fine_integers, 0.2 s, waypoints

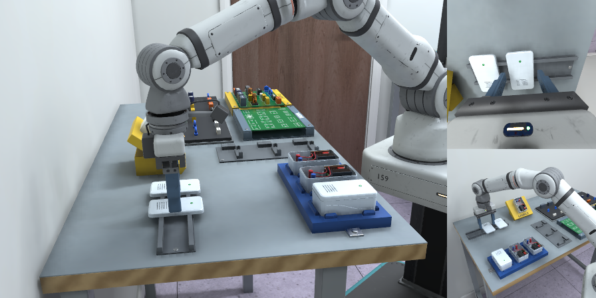R 730 -135 860, -1 0 -100, 59 81 -1, 67. Camera 1133 454 1200, -62 -70 -34, -74 67 -3
73027,-13520,86012,-9653,-29794,88,6724

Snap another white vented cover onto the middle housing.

72962,-13467,84778,-9664,-29799,86,6724
